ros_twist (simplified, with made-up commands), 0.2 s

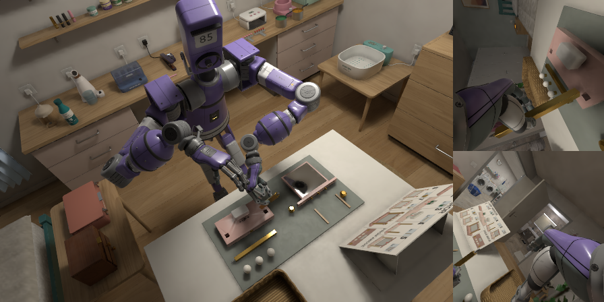R 505 -193 409, 49 0 -87, 78 45 44, 96, tips 15 -12 123, 21 106 124, 4 106 125, -13 107 122. L 514 -64 178, 80 23 -56, -28 96 1, 11, tips 15 -34 124, 23 -60 125, 6 -60 124, -10 -42 56. Base. Camera 935 -371 1087, -60 26 -75, 55 82 -15

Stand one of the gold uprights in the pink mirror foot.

right_twist: {linear: {x: 0.000, y: 0.000, z: 0.000}, angular: {x: 0.00, y: 0.00, z: 0.00}}
right_gripper: {position: 0.096}
right_thumb: {thumb_x: 0.000, thumb_y: 0.000, thumb_z: 0.000}
right_index: {index_x: 0.000, index_y: 0.000, index_z: 0.000}
right_middle: {middle_x: 0.000, middle_y: 0.000, middle_z: 0.000}
right_ring: {ring_x: 0.000, ring_y: 0.000, ring_z: 0.000}
left_twist: {linear: {x: -0.038, y: -0.023, z: 0.022}, angular: {x: 0.25, y: -0.39, z: -0.56}}
left_gripper: {position: 0.000}
left_thumb: {thumb_x: 0.000, thumb_y: 0.000, thumb_z: 0.000}
left_index: {index_x: 0.000, index_y: 0.000, index_z: 0.000}
left_middle: {middle_x: 0.000, middle_y: 0.000, middle_z: 0.000}
left_ring: {ring_x: 0.000, ring_y: 0.000, ring_z: 0.000}
cmd_vel: {linear: {x: 0.000, y: 0.000}, angular: {z: 0.00}}
